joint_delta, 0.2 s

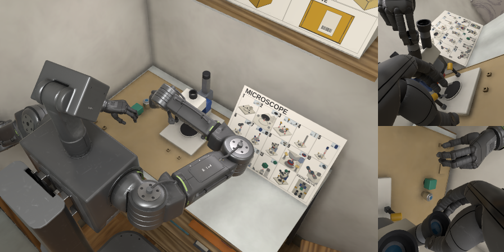R joints 76 16 -83 109 54 -64 -41, 466 108 258, 74 5 -67, -39 85 -36, 32, tips 11 17 104, 21 60 105, 6 62 104, -9 36 47, -19 35 42. L joints -29 47 12 129 85 -45 -44, 367 223 159, 28 -32 -90, -58 70 -43, 38, tips 12 -14 105, 20 -65 105, 5 -65 105, -8 -34 55, -18 -32 50. Torso joints 775. Base. Camera -182 -554 1278, 47 40 -78, 64 -76 0

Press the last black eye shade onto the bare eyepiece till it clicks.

R493499495472504515479485t508549473i496474490m498474489r500500500l500500500 L509502494495499499504501t500500500i500500500m500501500r500499499l500500499
